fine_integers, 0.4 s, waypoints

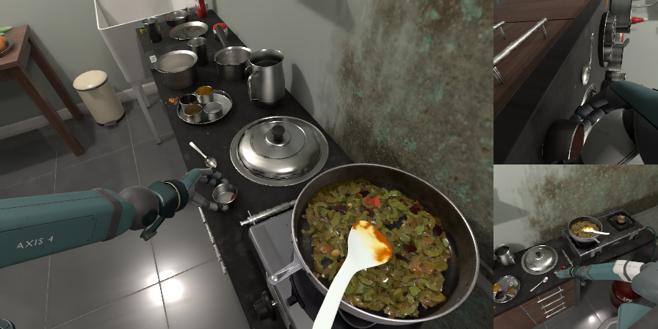R 221 617 27, 61 36 -71, -51 86 0, 51, tips 15 13 124, 21 79 125, 4 80 125. Camera 482 286 589, -32 58 -74, 92 38 -10
22080,61714,2656,-6264,22875,2543,5072,1528,1330,12424,2072,7851,12526,370,7954,12501

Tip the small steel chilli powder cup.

22064,61737,3130,-6134,22988,2605,3572,1630,3280,12135,2027,6370,12335,385,7183,12334
